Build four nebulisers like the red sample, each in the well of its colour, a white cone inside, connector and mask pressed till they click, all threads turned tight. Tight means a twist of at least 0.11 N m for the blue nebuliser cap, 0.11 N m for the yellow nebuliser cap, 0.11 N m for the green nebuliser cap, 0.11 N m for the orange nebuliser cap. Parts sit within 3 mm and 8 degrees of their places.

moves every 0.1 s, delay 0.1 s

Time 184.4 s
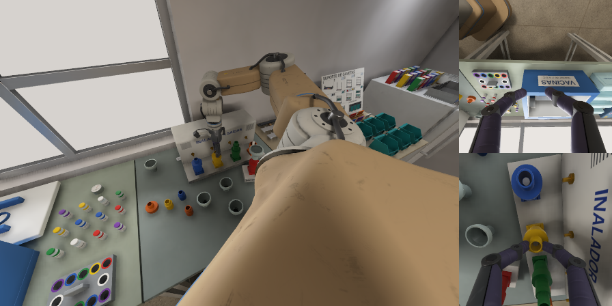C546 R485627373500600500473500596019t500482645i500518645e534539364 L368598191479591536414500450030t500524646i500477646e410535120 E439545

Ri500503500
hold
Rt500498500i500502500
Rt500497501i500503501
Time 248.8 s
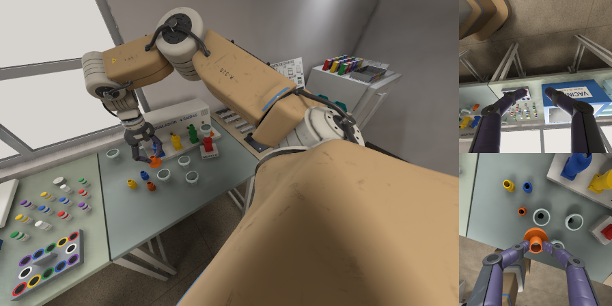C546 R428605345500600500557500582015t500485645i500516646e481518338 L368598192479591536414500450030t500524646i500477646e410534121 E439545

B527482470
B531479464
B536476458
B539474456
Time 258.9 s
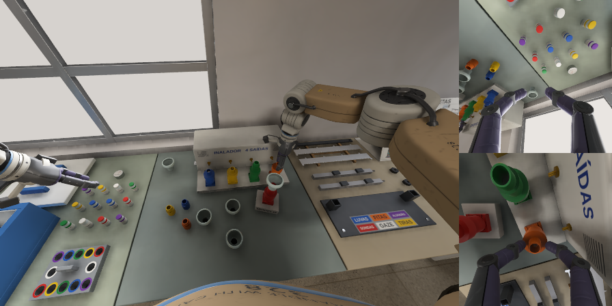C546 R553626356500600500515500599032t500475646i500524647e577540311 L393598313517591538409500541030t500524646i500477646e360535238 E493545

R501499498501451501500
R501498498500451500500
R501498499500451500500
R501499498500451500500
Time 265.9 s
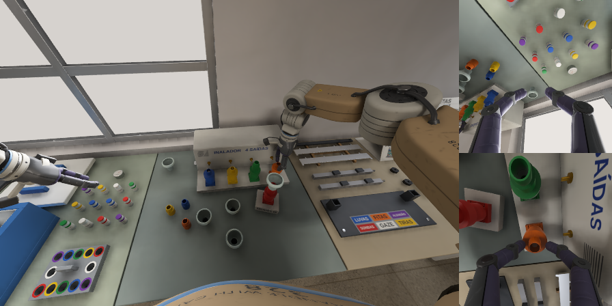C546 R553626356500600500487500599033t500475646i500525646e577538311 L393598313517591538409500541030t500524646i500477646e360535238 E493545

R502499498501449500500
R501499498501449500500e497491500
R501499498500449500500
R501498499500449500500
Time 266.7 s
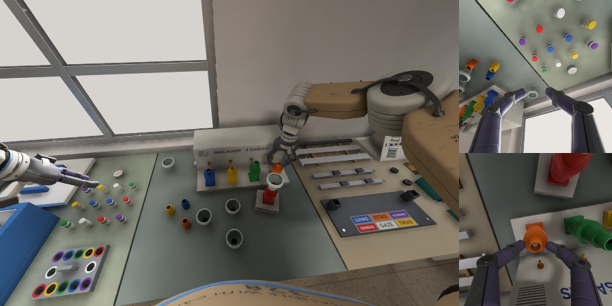C546 R553626356499600500401499489033t500475646i500525646e576533311 L394598313517591538409500541030t500524646i500477646e360535238 E493545

R501499498501448500500
R502499499500449500500e495501501
R501499499500449500500e496503501
R501498498501449500500e499502500
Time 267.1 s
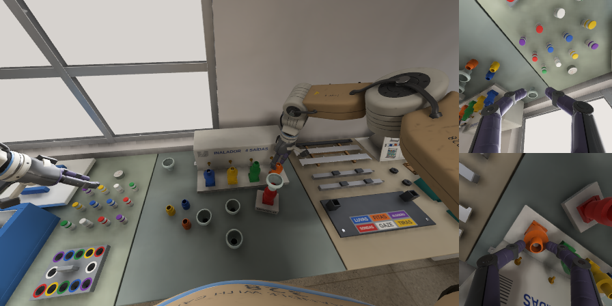C546 R553626356500600500437500423033t500475646i500525646e576533311 L393598313517591538409500541030t500524646i500477646e360535238 E493545

R501498498501448500500
R501499498500448500500e497502502
R501499498500449500500
R501499498500451500500e497504501
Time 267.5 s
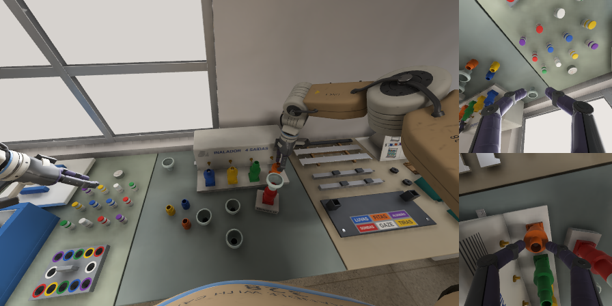C546 R553626356500600500510500400033t500475646i500525646e576533311 L393598313517591538409500541030t500524646i500477646e360535238 E493545

R501499499500470500500
R502499498500489500500
hold
R501499499t500505500i500496500
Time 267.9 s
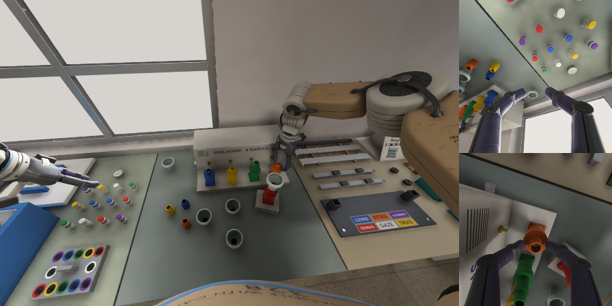C546 R553626356500600500536500407033t500475646i500525646e576533311 L394598313517591538409500541030t500524646i500477646e360534238 E493545

hold
Rt500505500i500496500
Rt500505500i500496500
Rt500505500i500496500
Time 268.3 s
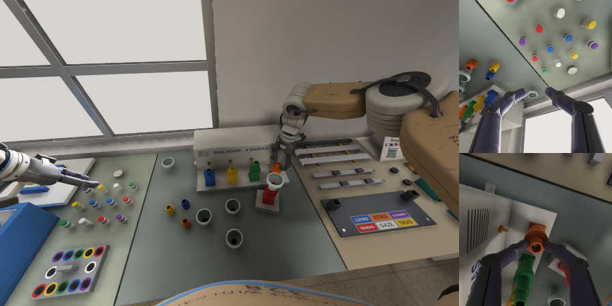C546 R553626356500600500536500407023t500481646i500520646e576534311 L394598313517591538409500541030t500524646i500477646e360535238 E493545

Rt500505500i500496500
Rt500501500i500499500
Rt500513495i500482493
Rt500524487i500465481
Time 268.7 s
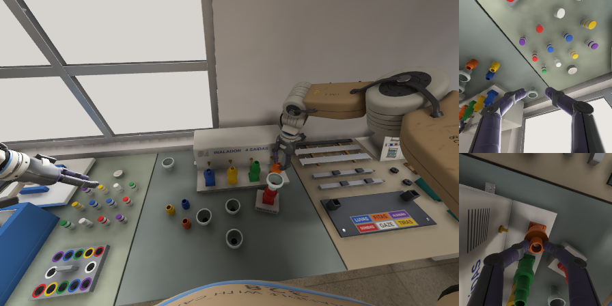C546 R553626356500600500536500407018t500484646i500518646e576534311 L394598313517591538409500541030t500524646i500477646e360535238 E493545

Rt500532480i500455470
R501499498500501500500t500531481
R501500498500507500500
R501502498500517500500
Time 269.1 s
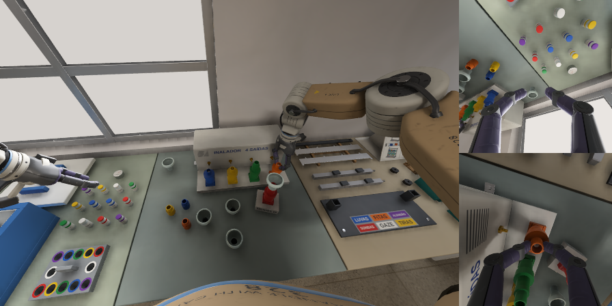C546 R553627356500600500532500405015t500486645i500518646e576534311 L394598313517591538409500541030t500524646i500477646e360535238 E493545

R501502498500534500500
R502501498500547500500
R502501498500553500500
R501501498500555500500
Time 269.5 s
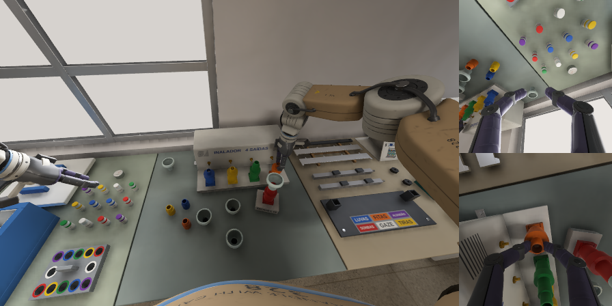C546 R553627356500600500469500405015t500487645i500518646e577538311 L394598313517591538409500541030t500524646i500477646e360535238 E493545

R501501498500555500500e497507500
R501501498500555500500
R501500498500554500500e497503499
R501500498500555500500e496500501
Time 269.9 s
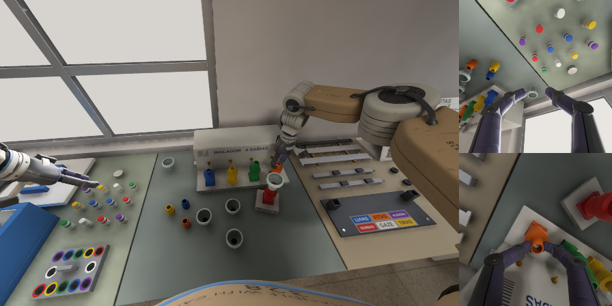C546 R553627356500600500410500457015t500487645i500518646e577539311 L394598313517591538409500541030t500524646i500477646e360534238 E493545

R501500498500555500500e496500501
R501500498500556501500e498501501
R501500498500555501500e498502501
R501500499500556500500e496503500
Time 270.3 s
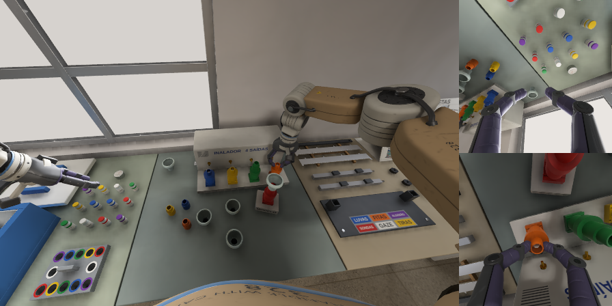C546 R553628356499600500407499537015t500487645i500518646e577540311 L394599314517591539409500541030t500524646i500477646e360535238 E493545

R501500498499555500500e495501501
R501500498499555500500e495501500
R501500499500555500500e496501501
R501500498500553500500
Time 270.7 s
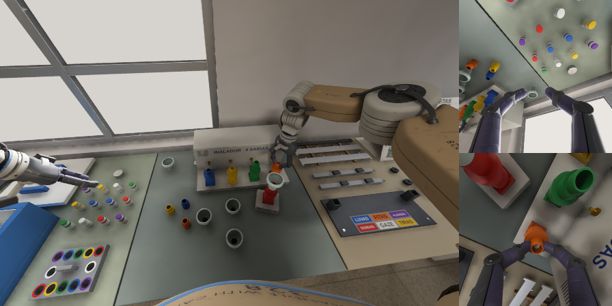C546 R553627356500600500464500593015t500487645i500518646e577539311 L394598313517591538409500541030t500524646i500477646e360534238 E493545

R501500498500540500500e497504499
R502500498500526500500
R502500498500512500500
R502500499500504500500
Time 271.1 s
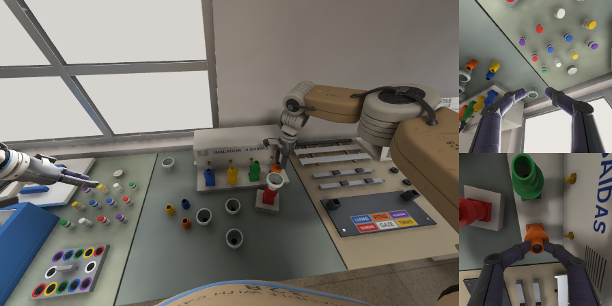C546 R553627356500600500506500600015t500487645i500518646e577540311 L394598313517591538409500541030t500524646i500477646e360534238 E493545

Rt500529483
hold
R501499498
Ri500455470
hold
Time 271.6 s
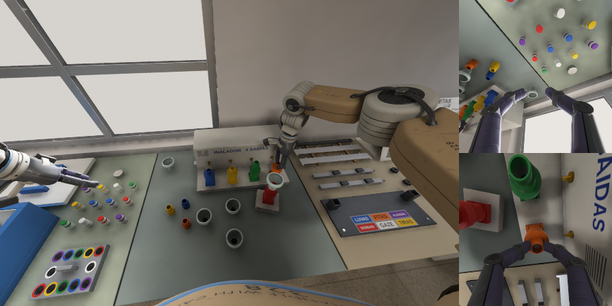C546 R553627356500600500506500600015t500486645i500518646e577540311 L394598313517591538409500541030t500524646i500477646e360534238 E493545

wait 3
R501499498
hold
Rt500528485i500457472
Rt500514494i500476490
Rt500499500i500500501
Rt500498500i500502500
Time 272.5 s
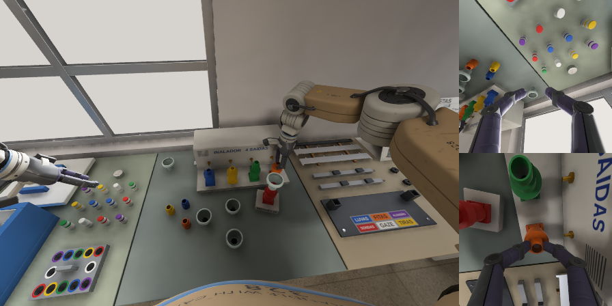C546 R552627356500600500506500600017t500485645i500518646e577540311 L394598313517591538409500541030t500524646i500477646e360534238 E493545

Rt500497500i500504500
Rt500494500i500505500
Rt500493500i500506500
Ri500502500
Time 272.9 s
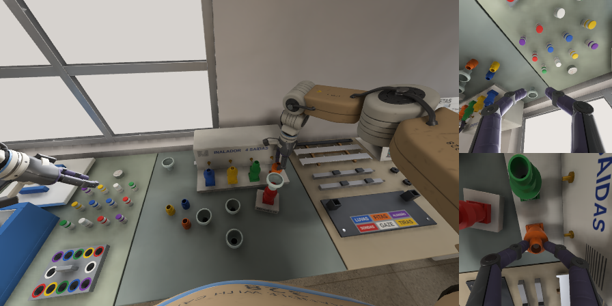C546 R552627356500600500506500600028t500479645i500523646e577540311 L394598313517591538409500541030t500524646i500477646e360534238 E493545

Ri500501500
R502494498t500487500i500512500
R502487499t500479500i500520500e498490501
R499476497500499500500e498479500
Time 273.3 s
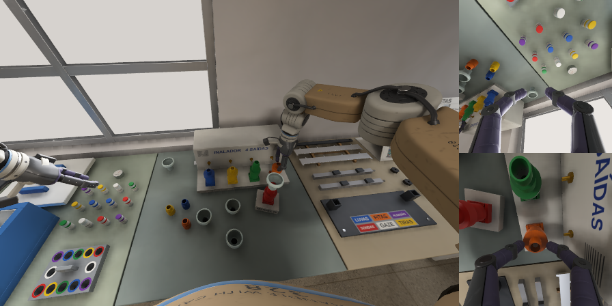C546 R553624356500600500506500600051t500465646i500533647e577537311 L393597313517591538409500541030t500524646i500477646e360534238 E493545

R495465493500497500500t500490500e501472498
R488460487500493500500e500468496
R479463479500489500500e496469495
R472468474500485500500e492470494
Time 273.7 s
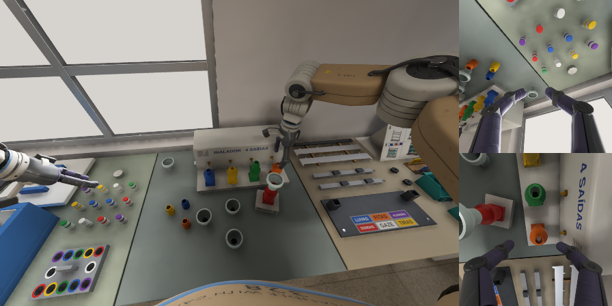C546 R547609351500600501496499600072t500456646i500544646e578524309 L393598313517591538409500541030t500524646i500477646e360534238 E493545

R468475471499483500500e489475494
R467484470499482500500
R466492470499482501500
R466502470499482501500
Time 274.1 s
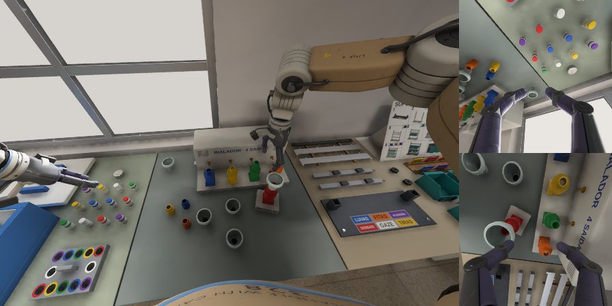C546 R532602339500600501470499595072t500456646i500544646e574516307 L394598313517591538409500541030t500524646i500477646e360534238 E493545

R467511471500483500500
R467521471500483500500
R469529473499484501500
R471534474499485501500
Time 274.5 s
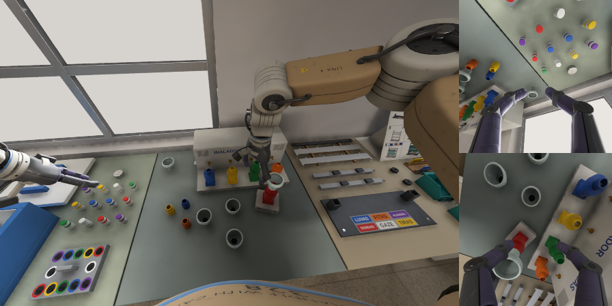C546 R518611327500600500447500585072t500456646i500544646e565521309 L394598313517591538409500541030t500524646i500477646e361534238 E493545

R472536475500485501500
R474535477500486501500
R478531480501488501500
R486525486501492500500
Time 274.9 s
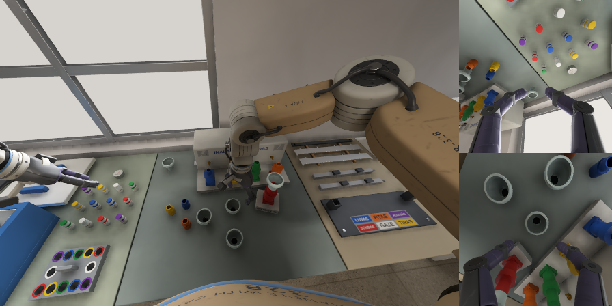C546 R506626317500600500430500572072t500456646i500544646e554531309 L394598313517591538409500541030t500524646i500477646e361534238 E493545

R493519492500496500500
R498512497
R501507499
R502503499
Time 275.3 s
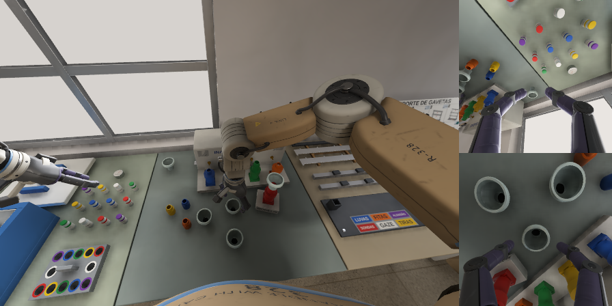C546 R504633315500600500428500569072t500456646i500544646e550536308 L394598313517591538409500541030t500524646i500477646e361534238 E493545

hold
hold
hold
R501502499
R501505500
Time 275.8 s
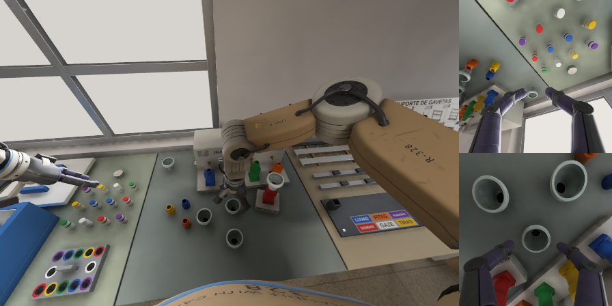C546 R504634315500600500428500569072t500456646i500544646e550537309 L394598313517591538409500541030t500524646i500477646e361534238 E493545

R501508500
R501510499t500501500i500499500
R501509499t500510500i500486499
R501507499t500504500i500496500
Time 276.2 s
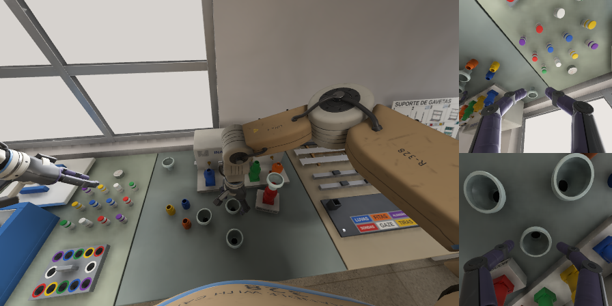C546 R504638315500600500428500569067t500458646i500541646e550540308 L394598313517591538409500541030t500524646i500477646e361534238 E493545

Rt500515498i500480497
R501500499t500498500i500504500
Rt500500501i500500501
Rt500516497i500477495
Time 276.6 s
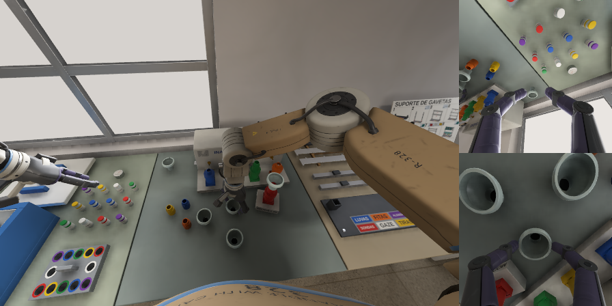C546 R504640316500600500428500569057t500462646i500536646e549541308 L394598313517591538409500541030t500524646i500477646e361534238 E493545

Rt500534489i500453481
Rt500544479i500442464
R502497499
R502491499t500544479i500441463
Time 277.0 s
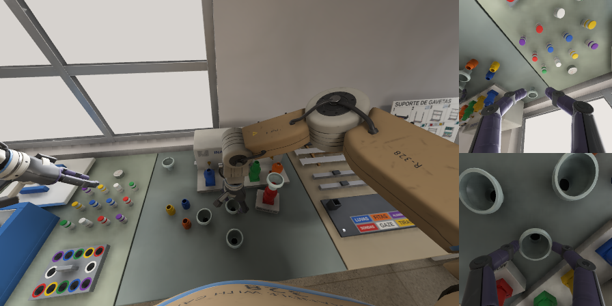C546 R504639316500600500428500569049t500467645i500532646e549541308 L394598313517591538409500541030t500524646i500477646e361534238 E493545

R501483499t500543480
R501471500e502478500
R503460502
R509459510
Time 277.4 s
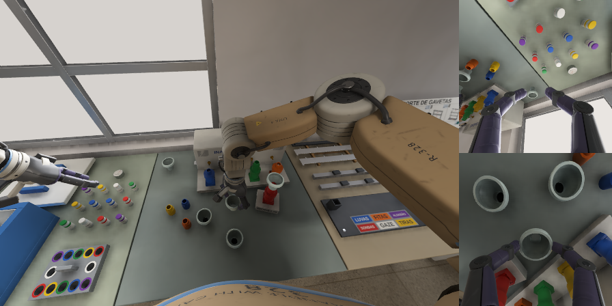C546 R504628316500600500428500569049t500468645i500533646e552532308 L394598313517591538409500541030t500524646i500477646e361534238 E493545

R516462520
R522468529500500500500
R525473535
R526475537
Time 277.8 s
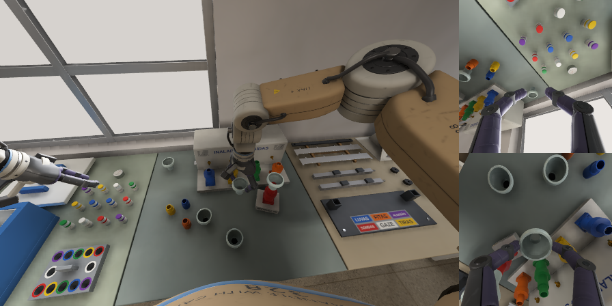C546 R512614328499600500428499569049t500468645i500533646e559523308 L394597313517591538409500541030t500524646i500477646e361534238 E493545

R526475537
R526475537
R527476537
R523481531
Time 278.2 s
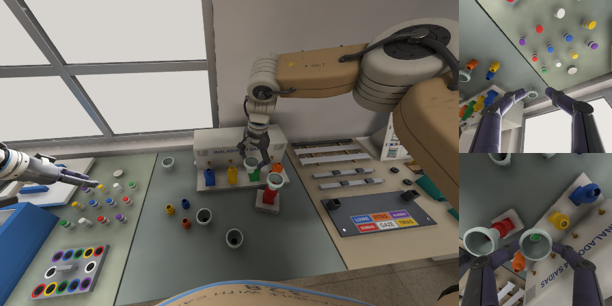C546 R523603345499600500428500569049t500468645i500533646e561518307 L394598313517591538409500541030t500524646i500477646e361534238 E493545

R518488524
R511498514
R506505505e494503500
R503507500
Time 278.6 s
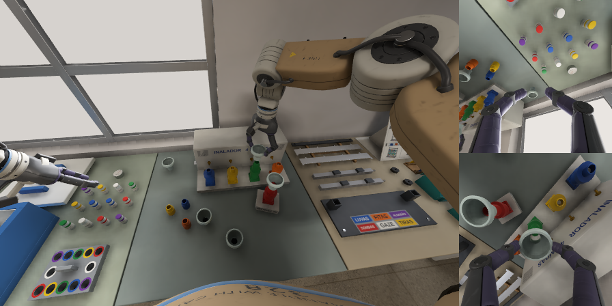C546 R528602353500600500428500569049t500468645i500533646e558519307 L394598313517591538409500541030t500524646i500477646e361534238 E493545

R502505499
hold
hold
hold
hold
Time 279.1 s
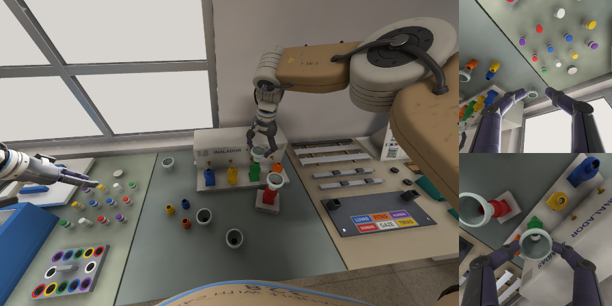C546 R528603353500600500428500569049t500468645i500533646e558519307 L394598313517591538409500541030t500524646i500477646e361534238 E493545

hold
R502503497
R502507497
R502508497
R501507498
R501507498
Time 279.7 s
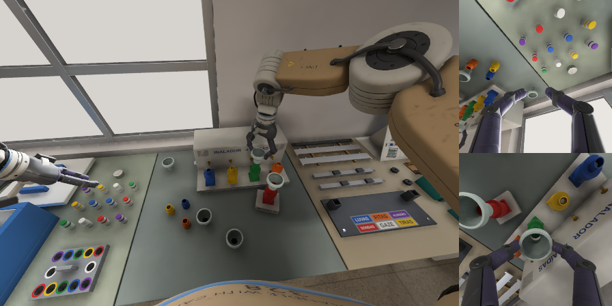C546 R528607352500600500428500569049t500468645i500533646e559521308 L394598313517591538409500541030t500524646i500477646e361534238 E493545

R501508498
R502508498
R502507499
R502507499
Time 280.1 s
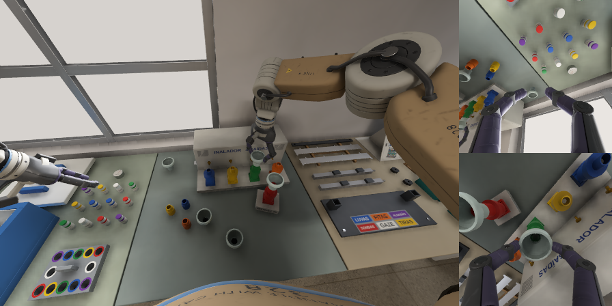C546 R528610352500600500428500569049t500468645i500533646e559524308 L394598313517591538409500541030t500524646i500477646e361534238 E493545

R501507498
R502509497
R502511498
hold
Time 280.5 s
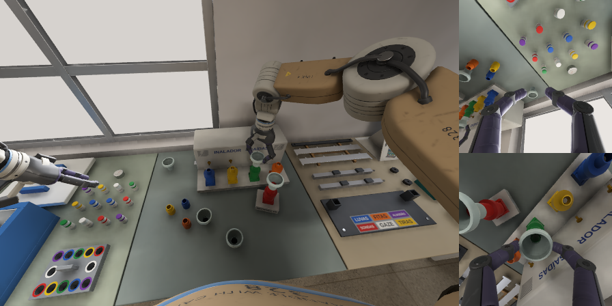C546 R528612353500600501428499569048t500468645i500533646e559525309 L394598314517591539409500541030t500524646i500477646e361534239 E493545

hold
R502507498
R502503497500500500500
R502500497
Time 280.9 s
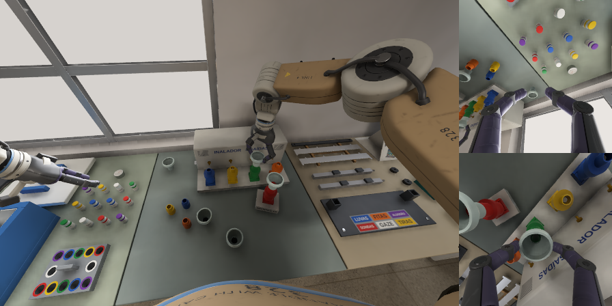C546 R528611354500600501428499569048t500468645i500533646e559524309 L394598314517591538409500541030t500524646i500477646e361534239 E493545

R501498497t500533487i500451477
R501498498t500512497i500481496
Rt500499500i500501500
Rt500497500i500503500
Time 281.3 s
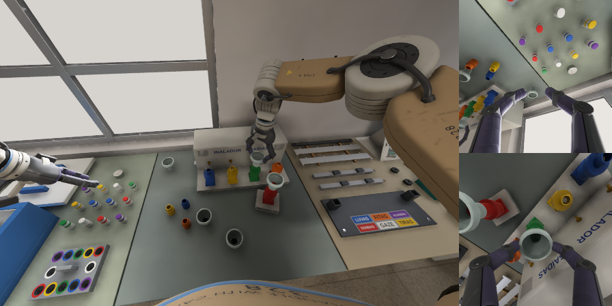C546 R528611353499600501428499569050t500467645i500534646e559524309 L394598313517591538409500541030t500524646i500477646e361534238 E493545

Rt500495500i500504500
Rt500492501i500507500
Rt500493501
Rt500496501i500504500
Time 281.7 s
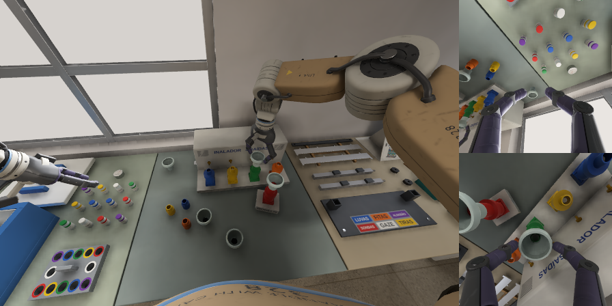C546 R528611353500600501428499569063t500460645i500539646e559524309 L394598313517591538409500541030t500524646i500477646e360534238 E493545

R502497498i500501500
R502492498
R501488498
R501488498
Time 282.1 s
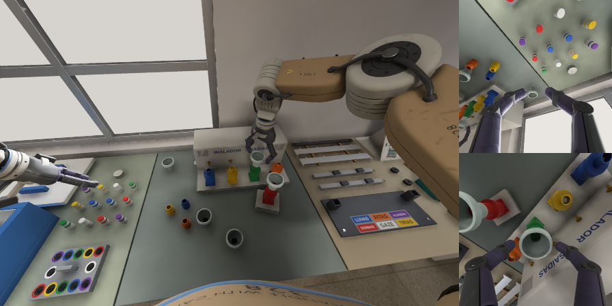C546 R528609353500600501428499569068t500458646i500542646e560522308 L394598313517591538409500541030t500524646i500477646e360534238 E493545

R502491498
R502495498
hold
hold
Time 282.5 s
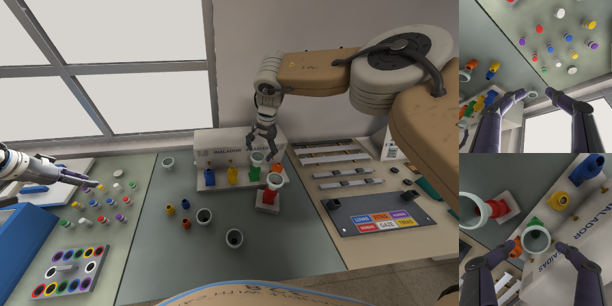C546 R528606353500600501428499569068t500458646i500542646e560521308 L394598313517591538409500541030t500524646i500477646e360534238 E493545

Rt500505500i500495500
hold
Rt500505500i500495500
Rt500505500i500495500
Rt500505500i500495500
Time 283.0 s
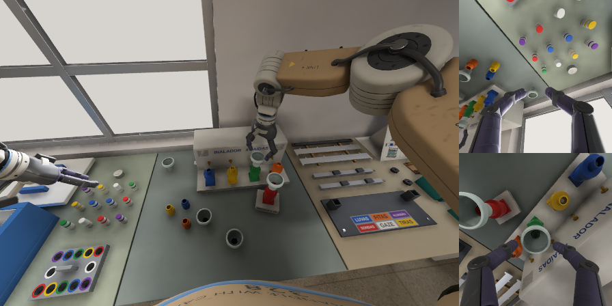C546 R528606353500600501428499569056t500463646i500536646e559521308 L394598313517591538409500541030t500524646i500477646e360534238 E493545

Rt500505500i500495500
Rt500505500i500495500
Rt500505500i500495500
Rt500505500i500495500
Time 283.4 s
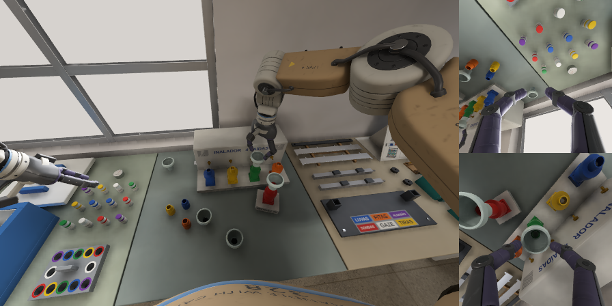C546 R528606353500600501428499569045t500470646i500531646e559521308 L394598313517591538409500541030t500524646i500477646e361534238 E493545

Rt500505500i500495500
Rt500505500i500495500
Rt500505500i500495500
Rt500505500i500495500
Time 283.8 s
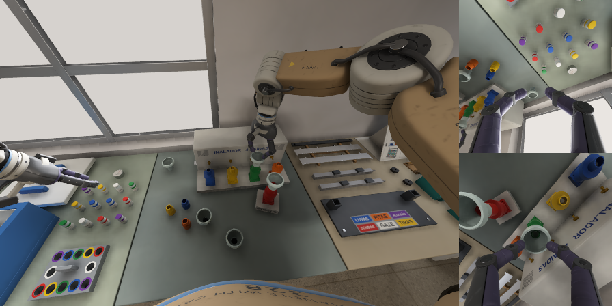C546 R528606353500600501428499569033t500476646i500525646e559521308 L394598313517591538409500541030t500524646i500477646e360534238 E493545

Rt500505500i500495500
Rt500505500i500495500
Rt500505500i500495500
Rt500505500i500495500
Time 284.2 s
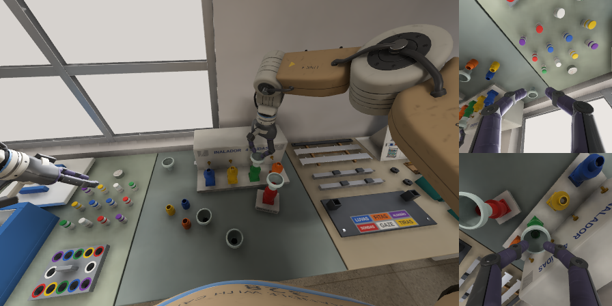C546 R528606353500600501428499569021t500482646i500519646e560521308 L394598313517591538409500541030t500524646i500477646e360534238 E493545

Rt500505500i500495500
Rt500505500i500495500
Rt500504500i500495500
Ri500495500
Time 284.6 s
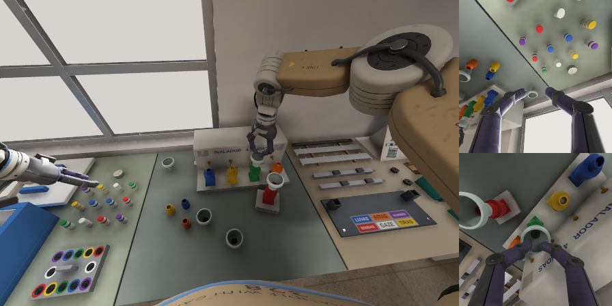C546 R528606353500600501428499569009t500488646i500514647e559521308 L394598313517591538409500541030t500524646i500477646e360534238 E493545

Rt500504499i500494498
Rt500512495i500484493
Rt500504499i500494498
Rt500497501i500503502
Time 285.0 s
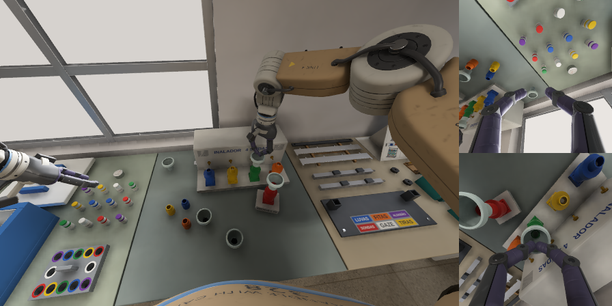C546 R528606353500600501428499569000t500494644i500506644e559521308 L394598313517591538409500541030t500524646i500477646e360534238 E493545

R502502498
R502506498t500497501
R502508498
R501508498
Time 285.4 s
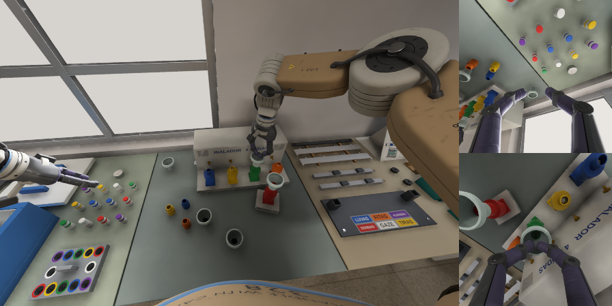C546 R528608353500600501428499569004t500490646i500510646e560522308 L394598313517591538409500541030t500524646i500477646e360534238 E493545

R501508498
R501508499
R502508499
R502510498
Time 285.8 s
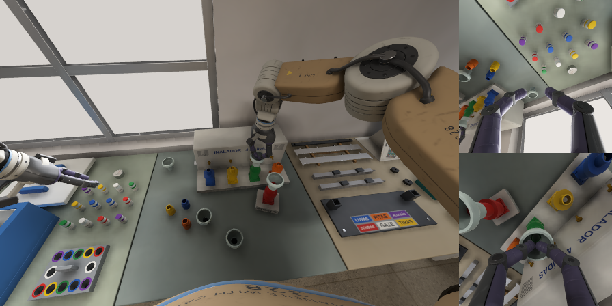C546 R528612353499600501428499569000t500492645i500507645e560524309 L394598313517591539409500541030t500524646i500477646e361534238 E493545

R502512497500500500500i500504502
R503515497t500497501i500505502
Rt500495502i500506503
Ri500507503
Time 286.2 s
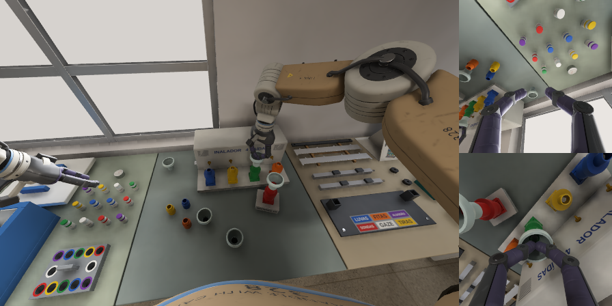C546 R528612354498600503428497569000t500493645i500506645e561525310 L394598314517591539409500541030t500524646i500477646e361534239 E493545

Rt500494502
Rt500493503i500508504
R503512496i500509504
R503506496t500492503i500510504
R504498496t500492503i500511504
